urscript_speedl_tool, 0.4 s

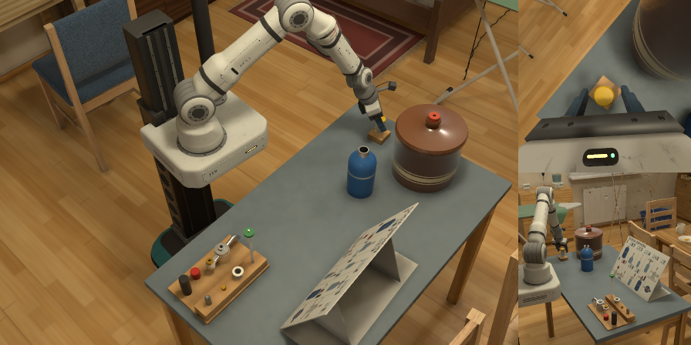R 341 1388 1478, 41 91 1, 3 0 -100, 61. Base. Camera 1467, -5 74 67, 100 6 0

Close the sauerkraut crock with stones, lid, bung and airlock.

speedl(in_tool([0.000, 0.000, 0.000, 0.00, 0.00, 0.00]), a=5)
rq_move(238)
set_base([0.000, 0.000, 0.000])
